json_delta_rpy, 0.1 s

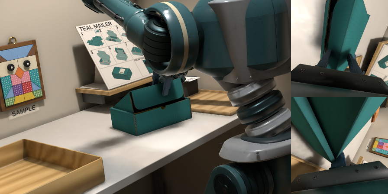R 633 -27 837, 22 74 -64, -10 67 74, 0. L 475 18 916, 41 4 -91, 90 11 41, 51. Base. Camera -955 792 1273, 87 -43 -23, -47 -88 -12

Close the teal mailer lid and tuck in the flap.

{"left": {"position": {"x": 0.6, "y": -0.8, "z": -4.1}, "rotation": {"roll": 0.2, "pitch": -0.4, "yaw": 0.4}, "grip": 0.73}}
